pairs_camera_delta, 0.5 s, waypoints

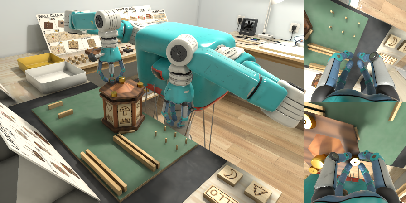R -155 -88 890, -2 87 49, -20 -48 85, 27, tips 0 -20 123, 20 0 123, 0 20 123, -20 0 123. L 74 57 688, -1 88 48, 94 -15 30, 17, tips 0 15 123, 15 0 123, 0 -15 123, -15 0 123. Base. Camera 524, 2 -88 -48

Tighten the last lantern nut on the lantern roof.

R: position x=+0 y=-1 z=+0 rotation rx=-0.1 ry=+1.3 rz=+0.6 grip=-10 thumb thumb_x=+0 thumb_y=+4 thumb_z=+0 index index_x=-4 index_y=+0 index_z=+0 middle middle_x=+0 middle_y=-6 middle_z=+0 ring ring_x=+6 ring_y=+0 ring_z=+0 | L: position x=+0 y=+0 z=+0 rotation rx=+0.3 ry=-0.2 rz=+0.3 grip=+1 thumb thumb_x=+0 thumb_y=+0 thumb_z=+0 index index_x=+0 index_y=+0 index_z=+0 middle middle_x=+0 middle_y=+0 middle_z=+0 ring ring_x=-1 ring_y=+0 ring_z=+0 | base forward=-1 left=+0 turn_left=+0.0
